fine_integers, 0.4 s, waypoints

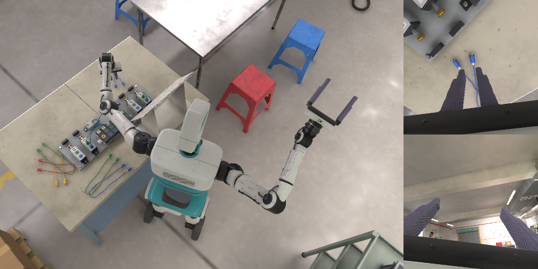R 383 -535 861, 74 -25 62, -13 -96 -23, 128. L 515 645 128, 17 5 -98, -53 84 -5, 22. Base. Camera -581 -115 1995, 44 5 -90, 31 -94 10
38257,-53462,86097,12841,-4226,28105,12800,51465,64480,12829,-8289,28421,7,2248,0,0,0

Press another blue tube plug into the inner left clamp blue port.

38209,-53460,86106,12829,-4219,28110,12800,51688,64650,9874,-9000,28351,790,2248,-1,2,0
